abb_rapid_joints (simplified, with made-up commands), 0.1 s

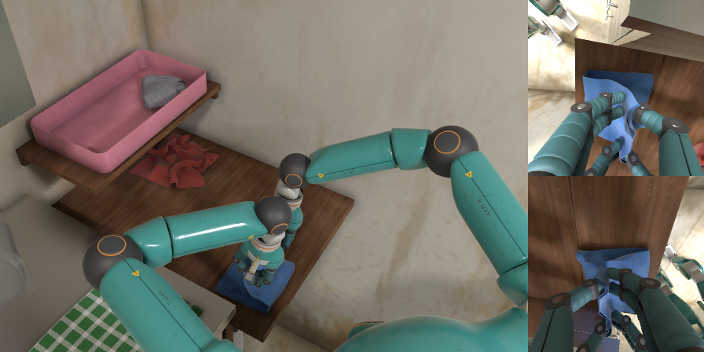R joints 122 29 -108 77 -58 55 11, 518 59 893, 0 19 -98, -64 -75 -15, 0, tips 0 -20 144, 12 -6 144, -12 -7 144. L joints 98 54 -78 115 -100 87 132, 449 118 891, 15 10 -98, 65 74 17, 0, tips 0 21 144, 12 5 144, -12 6 144. Torso joints 444. Base. Camera -221 311 1848, 70 -22 -68, -28 -96 2
T_ROB_R: MoveAbsJ [122.3,29.0,-108.1,77.1,-58.3,54.7,11.1], v10, fine, tool0;
T_ROB_R: g_MoveTo 0.0;
T_ROB_R: Set_thumb [0.0,-20.1,143.9];
T_ROB_R: Set_index [11.5,-5.7,143.9];
T_ROB_R: Set_middle [-11.5,-6.5,143.6];
T_ROB_L: MoveAbsJ [98.2,53.8,-78.1,115.2,-100.3,87.2,132.2], v10, fine, tool0;
T_ROB_L: g_MoveTo 0.0;
T_ROB_L: Set_thumb [0.0,21.2,143.9];
T_ROB_L: Set_index [11.5,5.1,143.9];
T_ROB_L: Set_middle [-11.5,5.5,143.8];
Set_torso [444.3];
Set_base [0.0,0.0,0.0];

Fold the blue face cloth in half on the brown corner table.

T_ROB_R: MoveAbsJ [119.0,23.1,-107.0,67.1,-57.4,57.4,7.0], v400, fine, tool0;
T_ROB_R: Set_thumb [0.0,-10.0,140.1];
T_ROB_R: Set_index [11.5,-11.4,140.9];
T_ROB_R: Set_middle [-11.5,-11.6,141.0];
T_ROB_L: MoveAbsJ [95.5,55.3,-78.7,112.5,-102.0,84.4,128.4], v200, fine, tool0;
T_ROB_L: Set_thumb [0.0,12.7,140.6];
T_ROB_L: Set_index [11.5,10.9,140.1];
T_ROB_L: Set_middle [-11.5,11.6,140.1];
